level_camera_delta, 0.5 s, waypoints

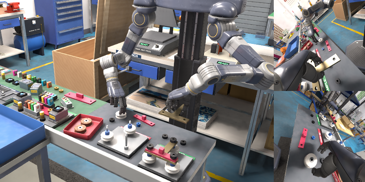R -68 694 1261, -1 100 -1, 42 -1 -91, 60, tips 15 9 124, 24 84 125, 6 84 125, -10 40 66, -22 39 60. L 190 595 1062, 0 100 0, 84 0 -54, 22, tips 14 -28 124, 24 -65 125, 6 -66 125, -10 -43 56, -22 -42 51. Base. Camera 746, 1 43 90, 100 -3 0

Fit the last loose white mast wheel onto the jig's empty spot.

R508505507501500500501t500500500i500500500m500501500r500500499l500500500 L499500500500500500485t503477492i499510497m499511496r500501500l500500500 B500500500
